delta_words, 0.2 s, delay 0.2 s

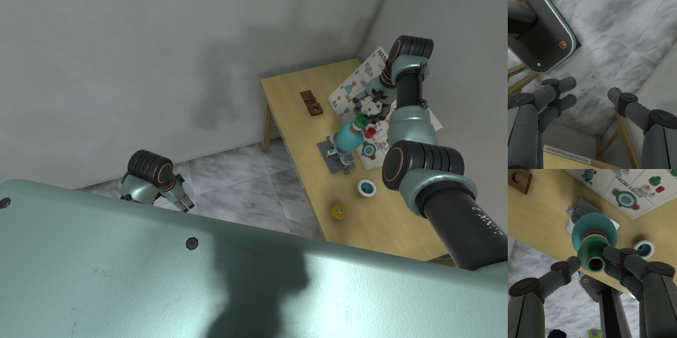R 375 606 478, 0 100 0, 77 0 -63, 26, tips 0 -22 145, 12 20 146, -12 22 146. L -231 687 208, 0 100 0, -65 0 76, 36, tips 0 27 145, 12 -27 147, -12 -26 146. Base. Camera 1605, 0 91 41, 100 0 0

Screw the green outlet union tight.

R left 2 down 1 near 2 ccw 52 close 1t500500501i500502501m500500500 L right 0t500500500i500500500m500500500 B500500500
